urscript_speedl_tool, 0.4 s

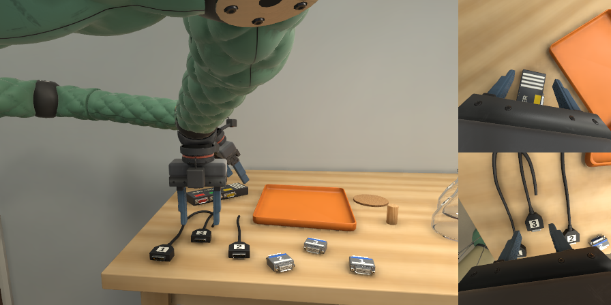R -63 263 644, 0 100 0, 100 0 -6, 56. L 18 257 954, 45 85 28, 53 0 -85, 78. Camera 313, 0 19 98, 100 1 0

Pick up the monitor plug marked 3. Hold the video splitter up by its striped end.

speedl(in_tool([0.005, 0.001, 0.075, 0.00, 0.00, 0.00]), a=5) # right
rq_move(125) # right
speedl(in_tool([-0.040, -0.002, 0.066, 0.00, 0.00, 0.00]), a=5) # left
rq_move(74) # left
